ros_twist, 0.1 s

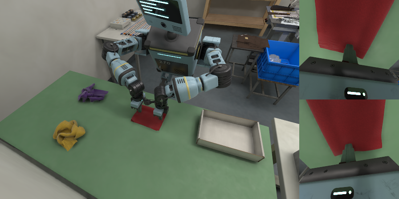R 545 -68 14, 0 -1 -100, 100 0 0, 0. L 549 82 15, 0 0 -100, -100 1 0, 0. Base. Camera 1038 264 751, -60 -31 -73, -41 91 -5

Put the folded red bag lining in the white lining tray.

right_twist: {linear: {x: 0.000, y: 0.000, z: 0.000}, angular: {x: 0.00, y: 0.00, z: 0.00}}
right_gripper: {position: 0.000}
left_twist: {linear: {x: 0.000, y: 0.000, z: 0.000}, angular: {x: 0.00, y: 0.00, z: 0.00}}
left_gripper: {position: 0.000}
cmd_vel: {linear: {x: 0.000, y: 0.000}, angular: {z: 0.00}}
